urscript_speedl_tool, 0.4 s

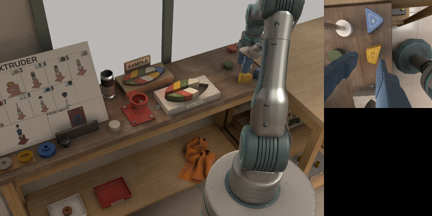R 356 967 1249, -1 100 -1, 12 -1 -99, 44. Base. Camera 1049, 1 69 72, 100 -2 0

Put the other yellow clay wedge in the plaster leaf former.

speedl(in_tool([0.004, -0.001, 0.000, 0.00, 0.00, 0.00]), a=5)
rq_move(131)
set_base([0.000, 0.000, 0.000])
